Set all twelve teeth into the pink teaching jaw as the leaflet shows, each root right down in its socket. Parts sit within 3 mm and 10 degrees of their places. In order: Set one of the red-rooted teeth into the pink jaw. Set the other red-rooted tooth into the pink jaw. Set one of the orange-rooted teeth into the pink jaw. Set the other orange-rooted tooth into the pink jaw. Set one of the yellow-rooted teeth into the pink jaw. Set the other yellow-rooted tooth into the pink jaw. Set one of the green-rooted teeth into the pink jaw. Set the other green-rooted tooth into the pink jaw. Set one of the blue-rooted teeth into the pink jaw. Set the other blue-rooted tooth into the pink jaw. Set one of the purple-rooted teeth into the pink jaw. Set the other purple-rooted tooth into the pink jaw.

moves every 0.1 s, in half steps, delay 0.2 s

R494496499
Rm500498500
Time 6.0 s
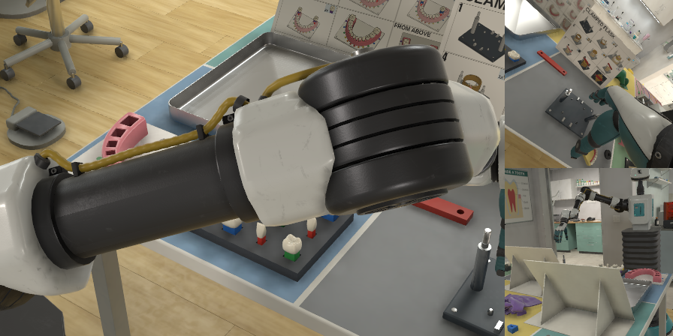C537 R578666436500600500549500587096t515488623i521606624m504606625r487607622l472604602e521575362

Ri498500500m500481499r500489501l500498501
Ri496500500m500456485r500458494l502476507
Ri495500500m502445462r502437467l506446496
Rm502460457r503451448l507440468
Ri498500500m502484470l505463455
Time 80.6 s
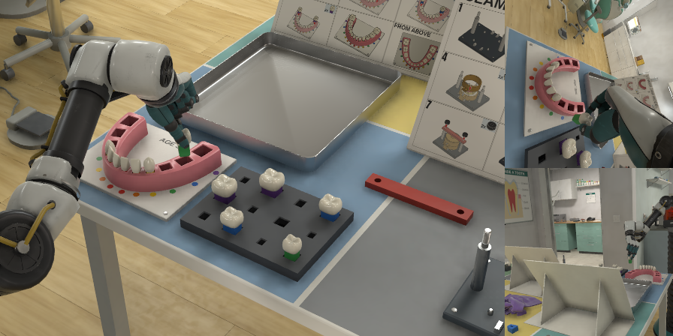C537 R466689527533594509472500596011t515529624i516563625m506545563r490543556l478542551e423668435

R476542513
R492532503500494500500
hold
hold
hold
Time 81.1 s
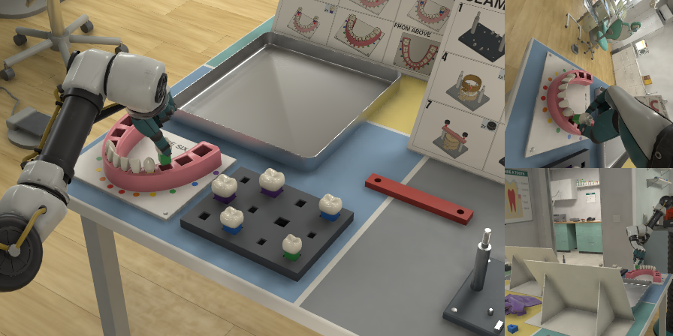C537 R461698531531594514459500591011t515529624i516563625m506545563r490543556l478542551e418671438

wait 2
R498498500
R498500500498500500500
R498504502496500498500
R498506502
R498510502
R498510500
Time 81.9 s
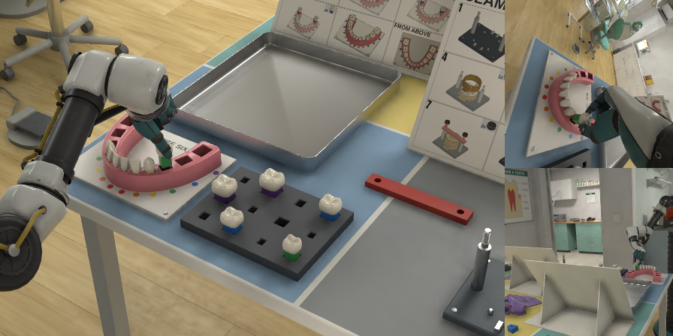C537 R461699531532594512459502591011t515529624i516563625m506545563r490543556l478542551e417672439

R496510498
R496508498
R498508500
R498508500
R498508500
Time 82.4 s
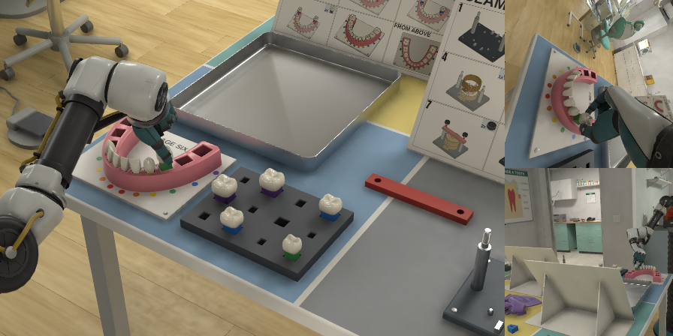C537 R461702531532594512459502591011t515529624i516563625m506545563r490543556l478542551e416673439

R498508500
R498508500
R498508500
R496508500
R498508500
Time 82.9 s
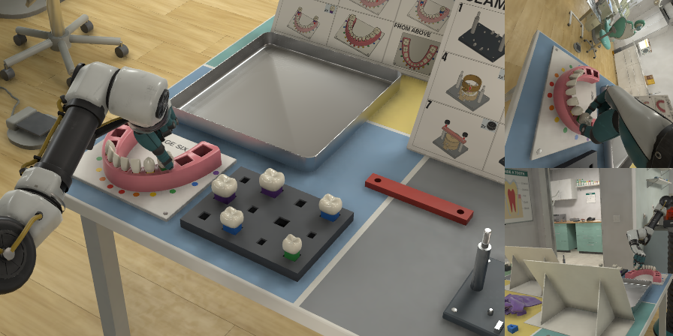C537 R461705531532594512459502591011t515529624i516563625m506545563r490543556l478542551e415673439

R498506500
hold
R498496500
hold
hold
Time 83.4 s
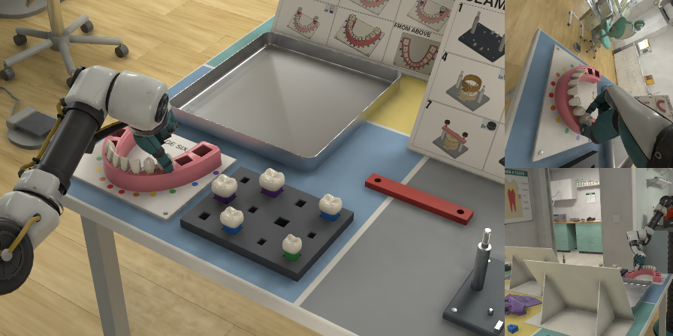C537 R461706531532594512459502591011t515529624i515563625m506545563r490543556l478542551e415674439

hold
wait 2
Rt501507499i501494499
Rt500501500i500499500
Rt500498500i500502500
R498498500t500497500i500503500
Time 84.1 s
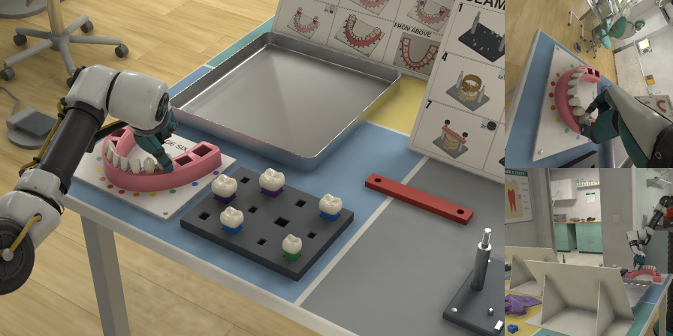C537 R461706531532594512459502591012t515528625i515564626m506545563r490543556l478542551e415674439

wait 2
Ri500501500m500499505r500499502l501498502
Ri500501500m500498507r500498506l501498505
R498488500t500497500i499504500m500499507r500498504l500499504
R498470500m500501504r500497504l500499503
R505450493500506500500m500501503r500498504l500500502
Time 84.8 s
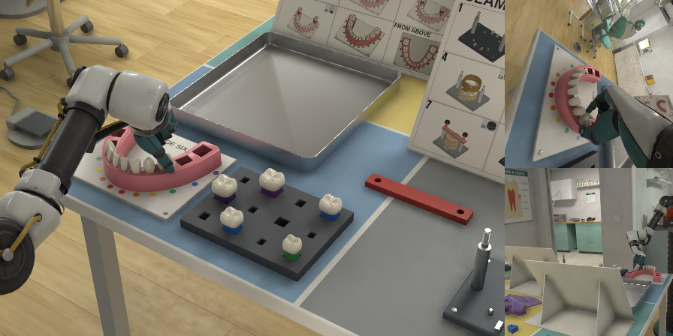C537 R461706531532594512459502591016t515525624i516568626m506543569r490541560l479540554e415674439

R518442480502518502500
R536450464502528502500m500500502l500500502
R552470448502534502500m500500502r500501502
R561488439500538502500l500500502
R566496433500540502500l501500502
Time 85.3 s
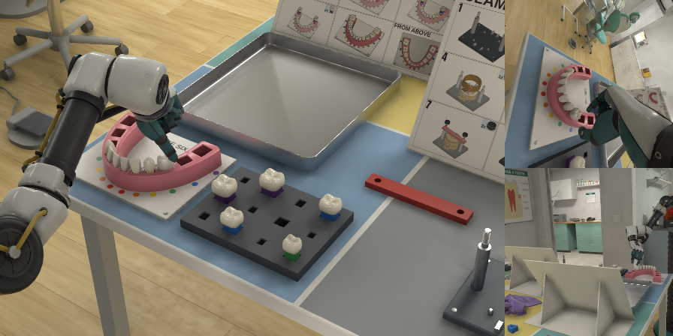C537 R466696526533594509471501596020t515523624i515571626m506544573r490539564l478539558e422669432

R566498435502540502500m500500501
R566498435502538502500
R568498435502538502500
R568498435500540502500
R568500435500540502500
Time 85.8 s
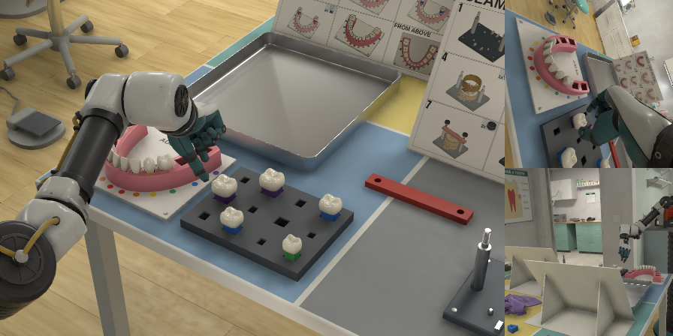C537 R482696511531595499503500600020t515523624i515571626m506544574r490540566l479539560e430658417

R568500435502540502500
R568500433502538502500
R568498435500538502500
R566500437500538502500
R563504439500538502500
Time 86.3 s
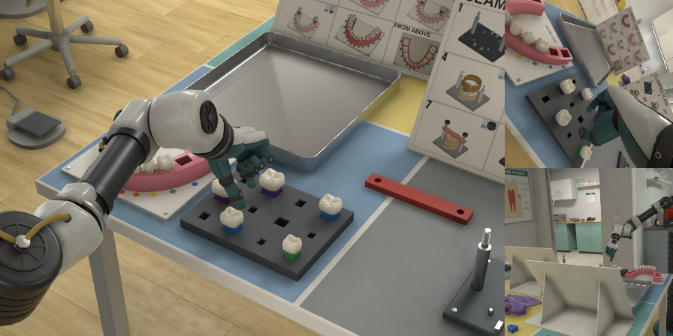C537 R499696494527596491535499594020t515522624i515571626m506544574r490540566l479539560e435647408

R552512448500532500500
R536518464500520500500
R518520482500510500500
hold
R498502498
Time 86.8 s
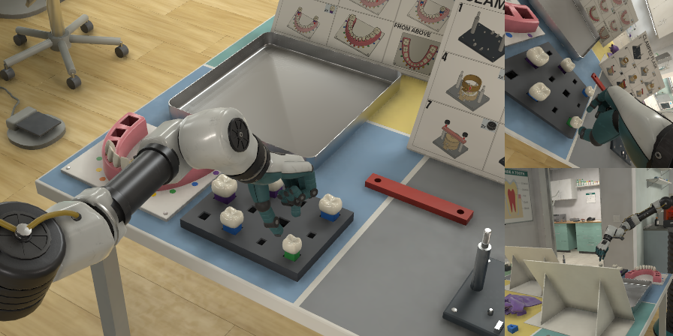C537 R512700482522596485557500582020t515522624i515571626m506544574r490540566l479539560e436647408

hold
hold
R498510502
R498522502
R498530502
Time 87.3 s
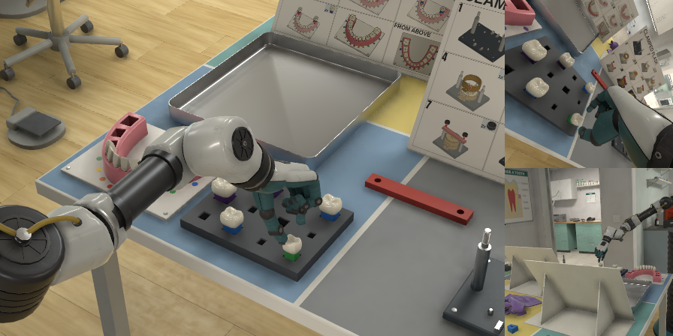C537 R513701482523596484557500582020t515523624i515571626m506544574r490540566l479539560e435648409

R498528500t500501500i500498500
R498522500t501505499i501494499m500500499l500500499
R498514500t500504500i500496500m500500501l500499500
Rt500504499i500496499m500500499l500500499
Rt500500501i499500500m500500501l500500501
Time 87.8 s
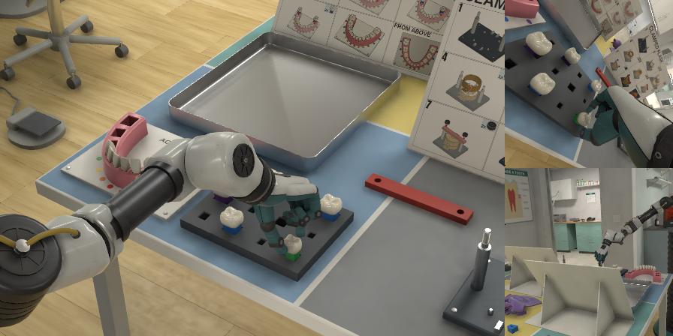C537 R513708482522596484557500582016t515525624i515568625m506543574r490540566l479539559e432653412

Ri500501500
Rt500503500i500497500
Rt500506500
Ri500496500
Rt500502500i500499500
R496498500t500505498i501494498m500500498r500500499l500500498
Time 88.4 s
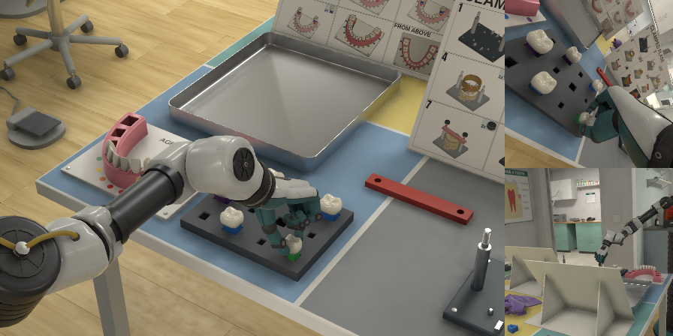C537 R513708482522596484557500582011t515529625i515566625m506543575r490540566l479539560e432653412

Rt501510497i502490497m500500497r500500497l501500497
R498486500t501511497i502489497m500500497
R498464500t501511497m500500497r500500497l501501497
R494436503500506500500m500500497r500500497
R487412511500518500500t501511497m500500497l501500498
R467418528500526500500m500500497r500500497l500500498
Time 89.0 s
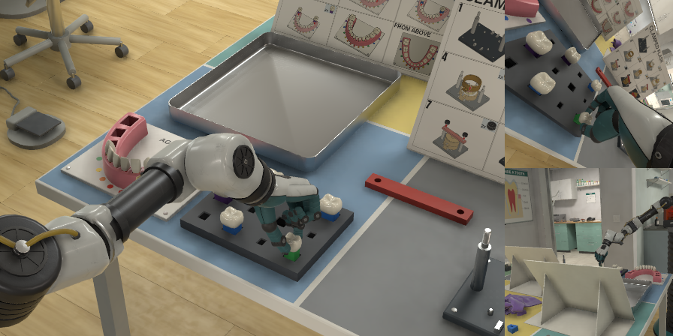C537 R513705482523596484558500582009t515530624i516564625m507544571r490540562l479540556e434649410

R441442554500530500500
R419472571500530500500i501489497m500500497r500501497l500500498
R412486580500532500500
R410490584498532500500m500500497l500501498
R410492584498532500500
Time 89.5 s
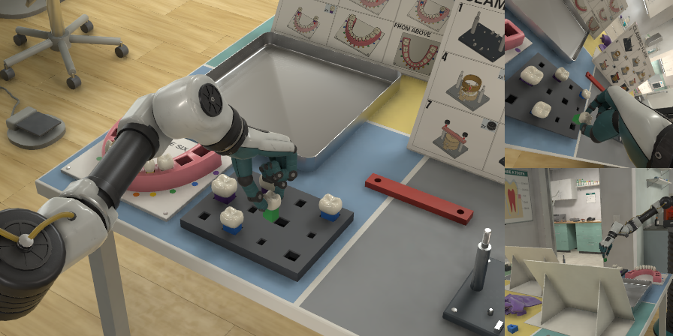C537 R501691492519596480574499567009t515530624i515564625m507544566r490541558l479540553e430659420

R408494582498530500500m500501498r499501499
R406494582500530500500
R406494582500530500500m500501499r500501499l500501499
R408492582498532500500
R410492580498532500500
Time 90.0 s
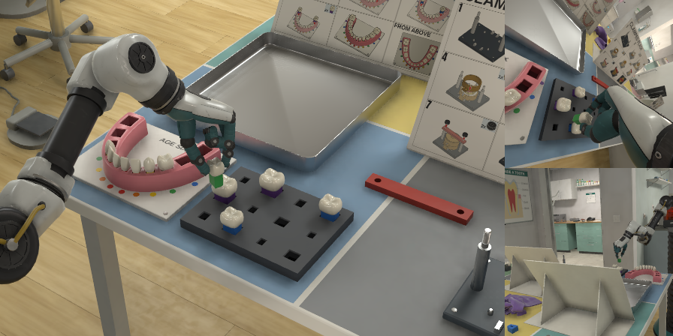C537 R477690513512596476590499543010t515530624i515564625m507545563r490542557l478541551e409675453

R410492578500530500500r499501499
R408494578500530500500
R409492576500530500500
R410492578500530500500
R410492578500532500500
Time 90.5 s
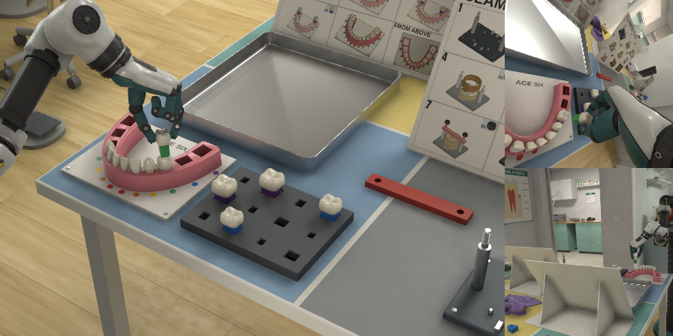C537 R458689530506596473598500521010t515530624i515564625m507545563r490543556l478542551e389672478

R417504573500530500500
R426524562500528500500
R447540542500522500500
R473544521
R491534505500506502500
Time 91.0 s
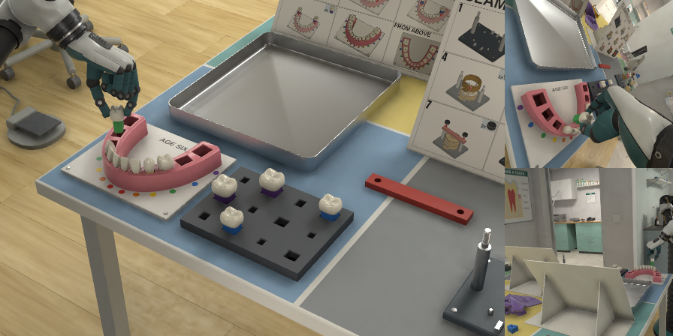C537 R438692548500596472600500497010t515530624i515564625m507545563r489543556l478542551e378662492

R498518498
R498502498502500500500
hold
R496496500
hold
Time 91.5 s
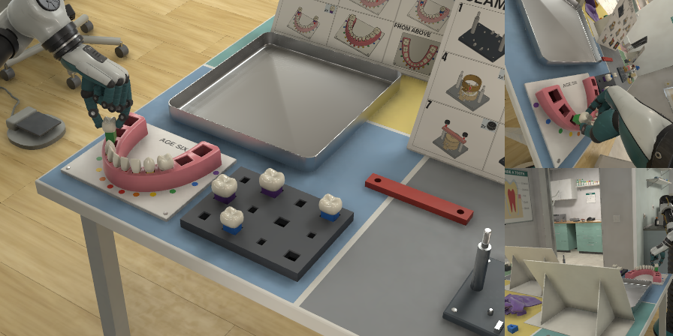C537 R436698549498596473600500493010t515530624i515564625m507545563r489543556l478542551e378662492

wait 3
R498496498
hold
hold
R496498498
R496500498
R496504498498500498500
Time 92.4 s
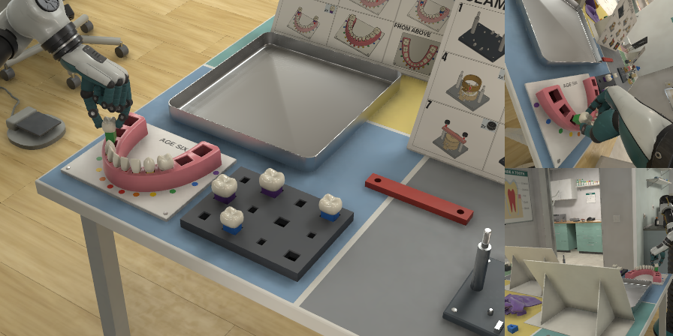C537 R436698549498596473600500493010t515530624i515564625m507545563r489543556l478542551e378662492

R498506498
R498508498
R498508498
R498508498
R498508500
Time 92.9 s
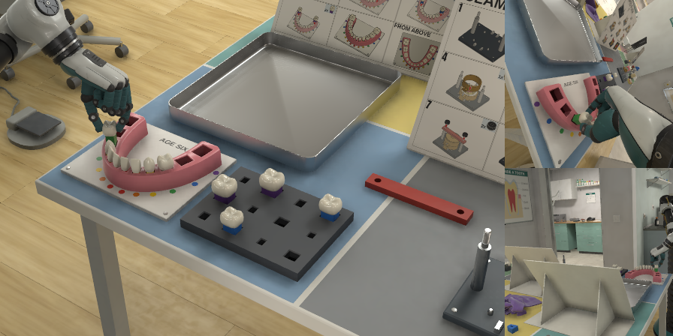C537 R436700549499596472600499493010t515530624i515564625m507545563r489543556l478542551e377663492

R498508500
R498508500
R498510498
R496510498
R496508498
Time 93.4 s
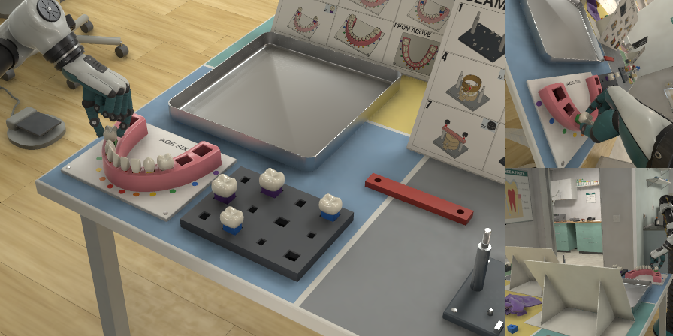C537 R436703549499596472600499493010t515530624i515564625m507545563r489543556l478542551e377663492

R498508500
R498508500
R498508500
R498506498
hold
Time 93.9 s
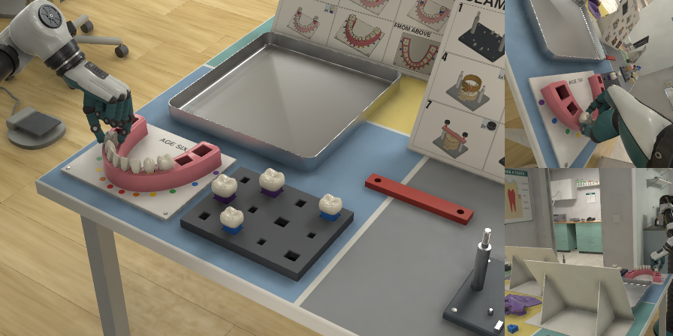C537 R436706549499596472600499493010t515530624i515564625m507545563r489543556l478542551e377663491

R498496500
hold
hold
R496498498
hold
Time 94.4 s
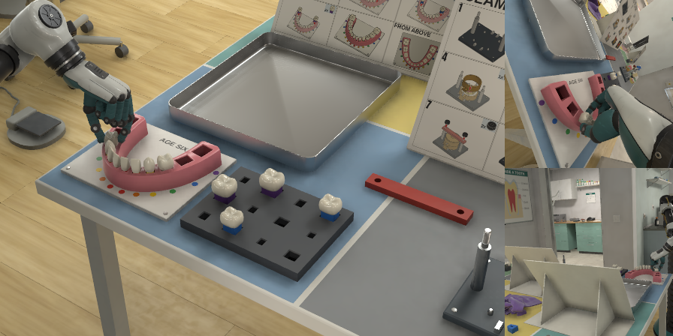C537 R437706549499596472600499493010t515530624i515564625m507545563r489543556l478542551e378663492

hold
Rt501507498i501494498
Rt500501500i500499500
Rt500498500i500502500
Rt500496500i500503500
Rt500493500i500506500m500500502r500499501l500499501
Ri500506500m500499506r500499502
Ri500503500m500498507r500500505l501498505
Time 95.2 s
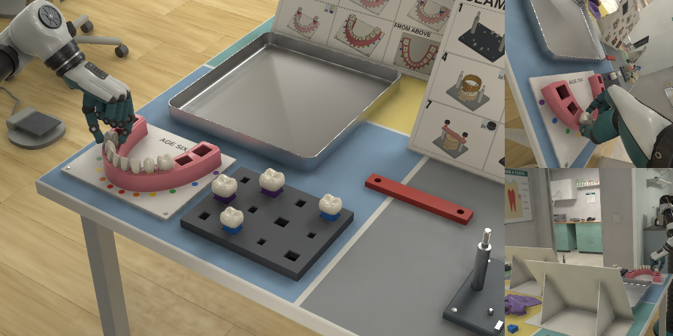C537 R436706549499596472600499493016t515525624i515568625m507545563r490542556l478541551e377663491

Rm500499507r500499504l501499504
R498488498t500497500i500502500m500500505r500499507l501498504
R498468498m499501504l501499503
R509448495500496500500r500499504
R532440484498486500500i500501500m500500501r500500502l500500502
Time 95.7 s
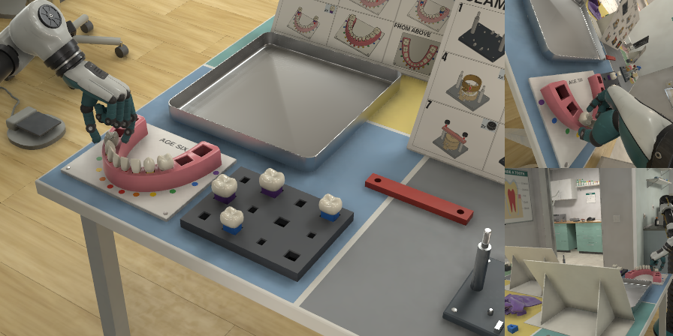C537 R436704549499596472600499493023t515520624i515573625m506543573r490540564l479539557e377663491

R562450467496476498500
R586472454494470497500l500500501
R601490449492466497500
R605498448493466495500
R605498448495466495500
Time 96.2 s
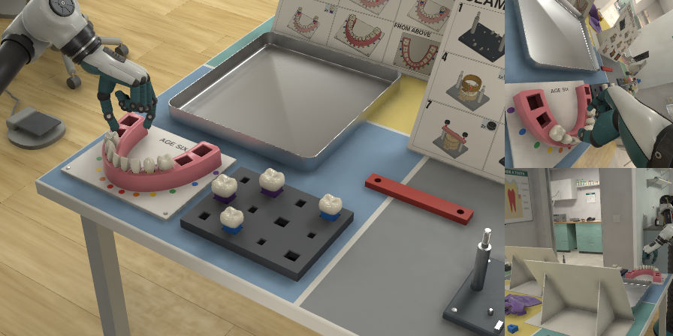C537 R452695541505595469599498512025t514519624i515574625m506544574r490540566l478538559e386667485

R603498448495466495500
R603498448494466497500
R605498448492464497500
R605498448495466495500
R605498446495466495500
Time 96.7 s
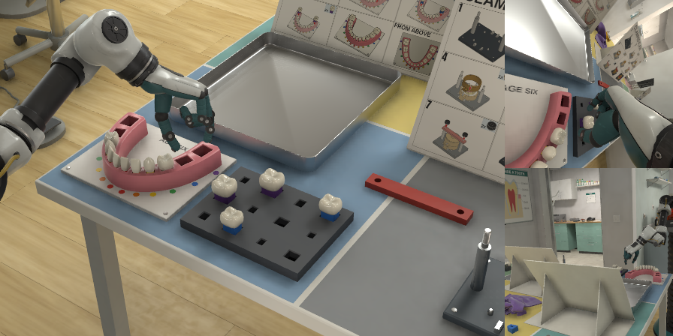C537 R478696529517593467592498540025t514519624i515574625m506544574r490540566l478538559e402670472

R603498446495466495500
R603498446495466495500
R601498445495466495500
R603498446494466497500
R603498446494466497500
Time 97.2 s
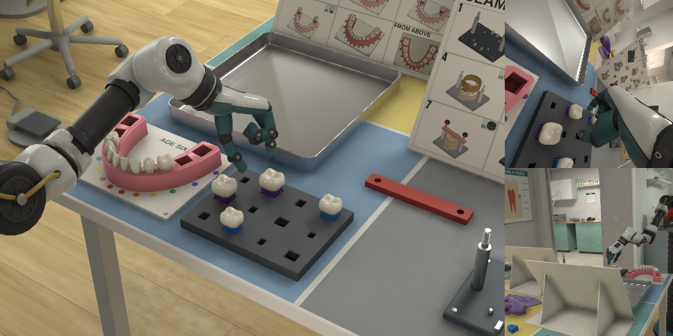C537 R505697516529590468577498564025t514519624i515574625m506544574r490540566l478539559e418666459

R596500451494468497500
R581506457496472496500
R556516468498480496500
R530520481498490498500
R509514493
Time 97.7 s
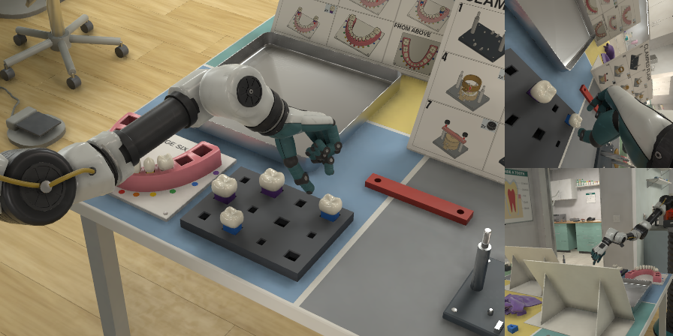C537 R528699505538588473558500581025t514519624i515574625m506544574r490540566l478539559e429657454

hold
hold
hold
hold
hold
hold
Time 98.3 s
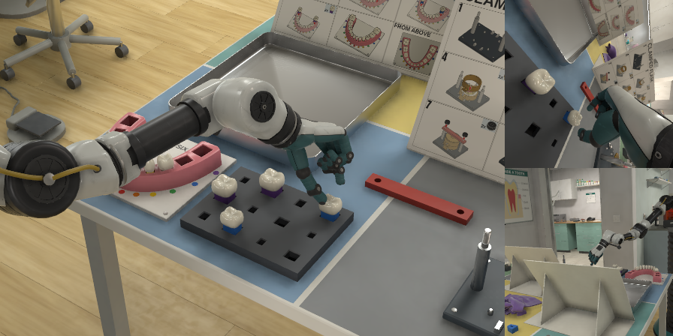C537 R529701505538588473558500582025t514519624i515574625m506544574r490540566l478539559e429656455

R496494500
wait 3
R494508499
R494520499
R494528499
R496526500t501504500i500496500
R496520500t501505500
R496512498t500503500
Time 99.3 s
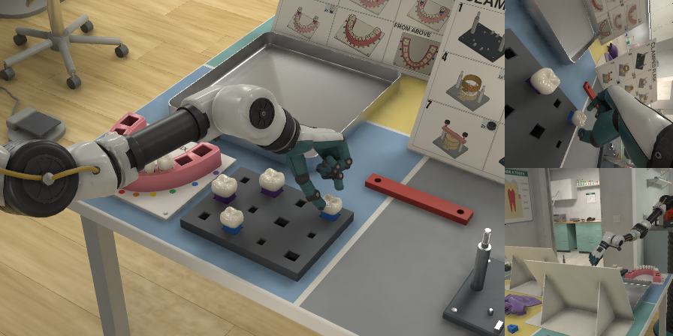C537 R528705505538588472558500582025t515519624i515574625m506544574r490540566l478539559e429656457

R496502498t500504500i500497500
R496498498t500499500i500501500
Rt500499500i500501500
R496496500t500505500i500496500
Rt500505500i500496500
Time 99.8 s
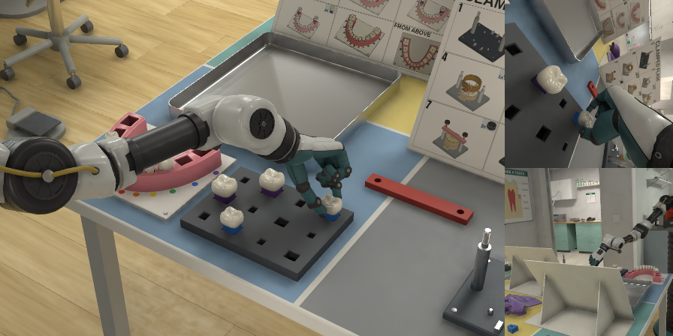C537 R528708505538588473558500582019t515523624i515571625m507543574r490540566l478539559e428656458

Rt500505500i500496500
Rt500502499
Rt501507498i501494498m500500499r500500499l501501499
Rt501511497i501489497m500500497r500500497l501501498
R496484498t501511497l501501497
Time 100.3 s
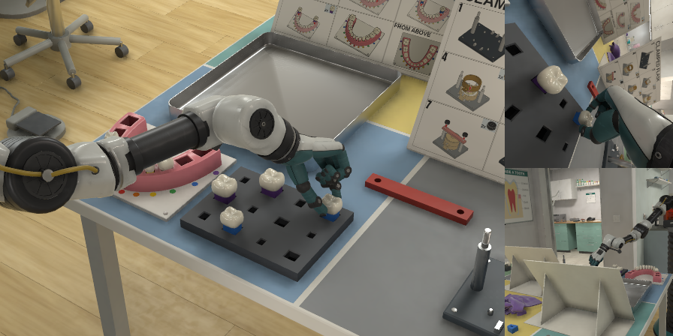C537 R528708505538588472558500582014t515527624i515568625m507543573r490541565l479539558e428656458

R496464498502498500500m500500497r500500497
R494440497502490500500m500500497r500500497l500500498
R492420497500476500500m500500497l500500498
R475420505500464500500m500500497r500500497l500500498
R452436517500460500500
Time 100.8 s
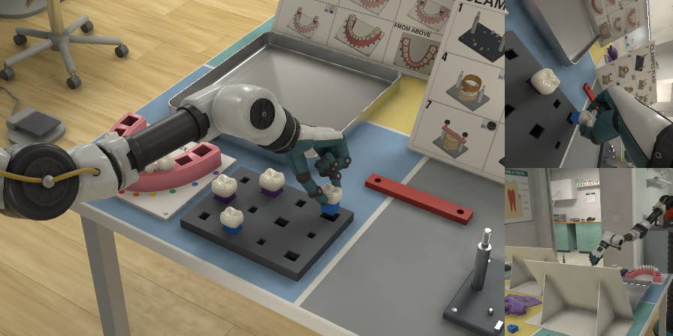C537 R528697505541588477550500587013t515528624i515568625m507544568r490540561l479540554e430656452

R428462530500458500500m500500497r500501497l500501498
R417478535500458500500
R415488538500458502500m500500497r500501498l500501498
R415492536500458502500
R417492537500458502500i502489498m500501498r500501498l500501499
